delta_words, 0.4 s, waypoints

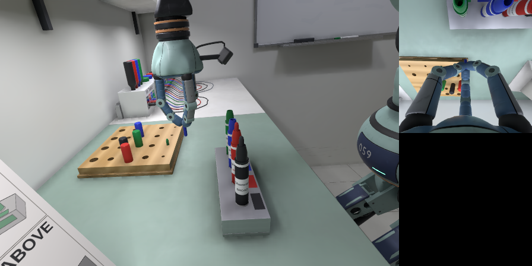R -46 148 403, 0 100 0, -53 0 -85, 1, tips 0 -7 146, 8 4 146, -7 4 147. Base. Camera 277, -4 41 91, 100 9 0

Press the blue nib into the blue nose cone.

R right 65 up 53 near 33 tipaway 0 close 1t500508495i488494493m511493493 B500500500
